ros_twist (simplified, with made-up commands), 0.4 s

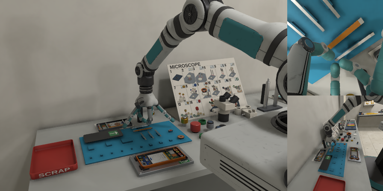R 716 49 32, -5 1 -100, 97 -25 -5, 14, tips 0 -15 133, 113 -37 129, 9 13 133, -9 12 133, -111 -36 131. Base. Camera -198 530 501, 85 -43 -31, -46 -88 -4

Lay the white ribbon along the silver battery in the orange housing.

twist: {linear: {x: 0.034, y: -0.003, z: -0.040}, angular: {x: 0.00, y: 0.01, z: 0.24}}
gripper: {position: 0.014}
thumb: {thumb_x: 0.000, thumb_y: 0.000, thumb_z: 0.000}
index: {index_x: 0.000, index_y: 0.000, index_z: 0.000}
middle: {middle_x: 0.000, middle_y: 0.000, middle_z: 0.000}
ring: {ring_x: 0.000, ring_y: 0.000, ring_z: 0.000}
little: {little_x: 0.000, little_y: 0.000, little_z: 0.000}
cmd_vel: {linear: {x: 0.000, y: 0.000}, angular: {z: 0.000}}
